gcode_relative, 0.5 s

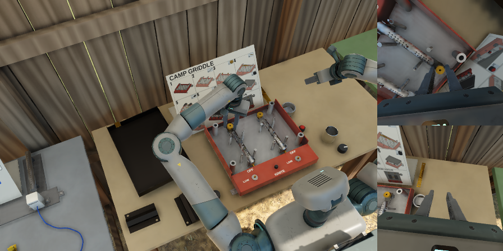R 565 -342 191, 57 0 -82, 0 -100 0, 39. L 562 43 73, 1 1 -100, 67 74 1, 32. Base. Camera -149 462 1239, 55 -18 -82, -37 -93 -5

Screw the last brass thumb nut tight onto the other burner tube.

T2 G91 G1 X-0.5 Y-0.6 Z9.7 A0.2 B0.1 C23.6 S32.4
